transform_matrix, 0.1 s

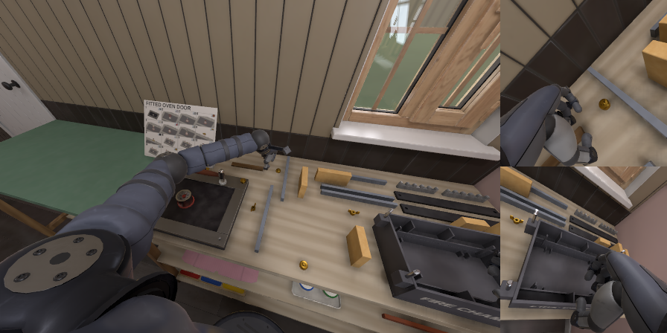R 440 -361 182, 0 0 -100, 99 -16 0, 18, tips 17 24 106, 17 70 107, 7 44 74, -10 40 66, -21 39 60. L 697 236 65, -1 0 -100, -100 0 1, 23, tips 16 -21 106, 17 -73 108, 7 -43 74, -9 -39 63, -22 -40 57. Base. Head 28 42. Camera 124 39 596, 66 35 -67, 47 -88 0
right matrix: 0.157 0.988 -0.002 0.440 0.988 -0.157 0.001 -0.361 0.000 -0.003 -1.000 0.182; gripper: 0.018; thumb: 0.017 0.024 0.106; index: 0.017 0.070 0.107; middle: 0.007 0.044 0.074; ring: -0.010 0.040 0.066; little: -0.021 0.039 0.060
left matrix: 0.003 -1.000 -0.010 0.697 -1.000 -0.003 -0.002 0.236 0.002 0.010 -1.000 0.065; gripper: 0.023; thumb: 0.016 -0.021 0.106; index: 0.017 -0.073 0.108; middle: 0.007 -0.043 0.074; ring: -0.009 -0.039 0.063; little: -0.022 -0.040 0.057
base: 0.000 0.000 0.000
head: 0.488 0.735

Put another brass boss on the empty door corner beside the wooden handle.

right matrix: 0.157 0.988 -0.003 0.440 0.988 -0.157 0.002 -0.361 0.001 -0.003 -1.000 0.182; thumb: 0.016 0.024 0.107; index: 0.017 0.069 0.107; middle: 0.007 0.043 0.074
left matrix: 0.051 -0.999 -0.002 0.730 -0.999 -0.051 0.002 0.214 -0.002 0.002 -1.000 0.053; ring: -0.010 -0.040 0.066; little: -0.021 -0.039 0.059
base: 0.000 0.000 -0.001
head: 0.486 0.735
